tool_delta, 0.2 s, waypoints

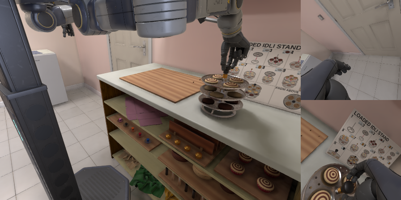R 304 150 612, 0 100 0, 80 0 61, 34, tips 15 22 124, 24 72 126, 6 72 125, -10 40 64, -22 40 58. L -578 63 1188, 0 100 0, -1 0 -100, 96, tips 15 12 123, 21 -106 124, 4 -106 125, -13 -107 122, -28 -104 102. Base. Camera 1230, 0 44 90, 100 1 0

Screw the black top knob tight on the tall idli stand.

R499500501500500457499t500500500i500500500m500500500r500500501l500500500 L500500500 B500500500
